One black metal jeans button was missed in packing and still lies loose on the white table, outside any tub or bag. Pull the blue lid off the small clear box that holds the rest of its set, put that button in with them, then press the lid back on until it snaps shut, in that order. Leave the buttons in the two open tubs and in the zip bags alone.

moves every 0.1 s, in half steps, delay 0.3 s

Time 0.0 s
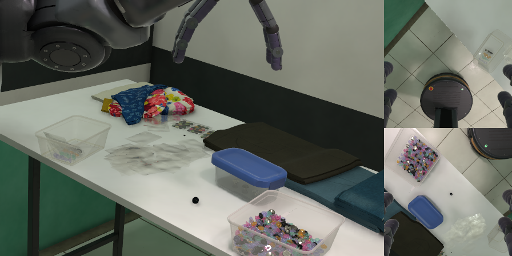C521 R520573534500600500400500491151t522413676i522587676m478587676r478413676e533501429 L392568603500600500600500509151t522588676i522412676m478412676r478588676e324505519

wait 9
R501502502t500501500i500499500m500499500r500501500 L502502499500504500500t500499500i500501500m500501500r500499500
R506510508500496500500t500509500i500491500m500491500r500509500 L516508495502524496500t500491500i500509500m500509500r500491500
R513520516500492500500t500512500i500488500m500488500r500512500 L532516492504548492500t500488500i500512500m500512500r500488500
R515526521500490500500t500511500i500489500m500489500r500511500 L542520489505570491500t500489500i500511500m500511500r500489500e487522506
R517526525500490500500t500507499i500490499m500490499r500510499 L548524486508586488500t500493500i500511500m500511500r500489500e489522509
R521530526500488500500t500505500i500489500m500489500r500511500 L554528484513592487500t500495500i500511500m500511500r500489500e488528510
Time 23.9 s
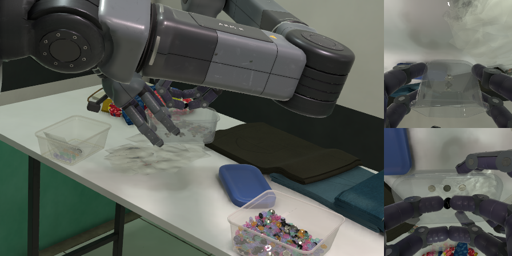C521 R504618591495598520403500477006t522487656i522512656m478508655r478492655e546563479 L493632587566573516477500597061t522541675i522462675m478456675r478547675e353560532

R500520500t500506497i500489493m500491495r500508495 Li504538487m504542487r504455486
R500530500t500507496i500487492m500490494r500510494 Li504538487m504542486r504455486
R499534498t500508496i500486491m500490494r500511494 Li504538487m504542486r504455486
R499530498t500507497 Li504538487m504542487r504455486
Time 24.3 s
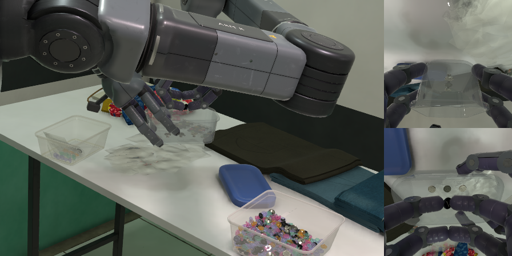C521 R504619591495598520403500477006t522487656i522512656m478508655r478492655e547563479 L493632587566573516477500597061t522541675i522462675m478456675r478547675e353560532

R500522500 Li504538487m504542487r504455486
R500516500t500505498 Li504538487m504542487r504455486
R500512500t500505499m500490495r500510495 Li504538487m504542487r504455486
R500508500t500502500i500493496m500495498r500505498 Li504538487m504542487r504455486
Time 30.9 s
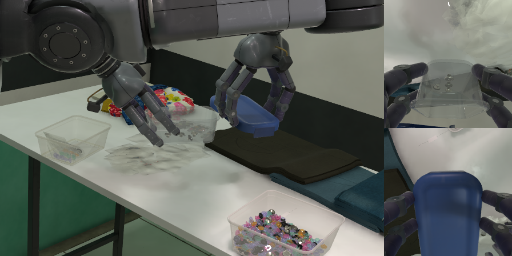C521 R539610573497600506414500449091t522445676i522555676m478555676r478445676e549531464 L493632587566573515477500597060t522542675i522463675m478456675r478547675e353560532

R471454521500456500500e490602552 Li503536488m503541488r503457487
R469462522500454500500 Li503536488m503541487r503457487
R463470525499452498500 Li503536488m503541487r503457487
R463482525499454498500 Lt499478495i503536488m503541488r503457487
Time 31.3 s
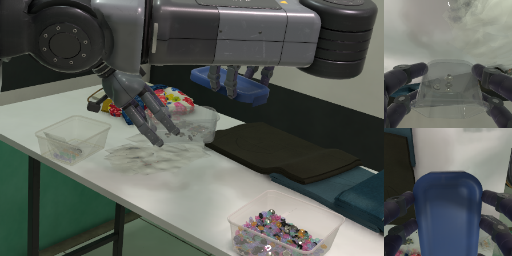C521 R532597578494600504438500422091t522445676i522555676m478555676r478445676e550546471 L493632587566573516477500597060t522542675i522463675m478456675r478547675e353560532

R465490526500454500500e483518542 Li503536488m503541488r503457487
R466496525502452499500e486502537 Li503536488m503541488r503457487
R466500522502452499500e485506535 Li503536488m503541487r503457487
R465508523500454500500e485504533 Li503536489m503541488r503457487
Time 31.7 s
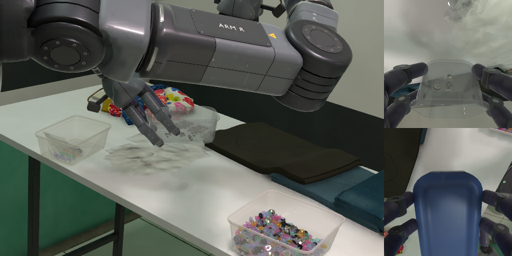C521 R525591584493600502470499405091t522445676i522555676m478555676r478445676e546561483 L493632587566573516477500597060t522542675i522463675m478456675r478547675e353560532

R471528521500460500500e491500520 Lt499477495i503536489m503541488r503457487
R479560515503470500500 Li503536488m503541488r503456487
R485576510503480500500 Li503536488m503541488r503457487
R491570505500488500500 Li503536488m503541488r503457487
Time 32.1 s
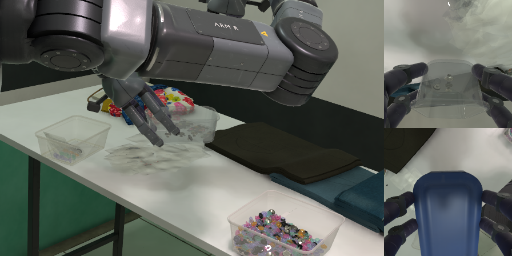C521 R517592589493600499506499400091t522445676i522555676m478555676r478445676e542563491 L493632587566573516477500597060t522542675i522463675m478456675r478547675e353561532

R495556504500492500500 Li503536488m503540487r503457487
R495542504501494502500 Lt499478495i503535489m503540488r503457488
R496526501 Li503535489m503540488r503457488
Li503535489m503540488r503457488
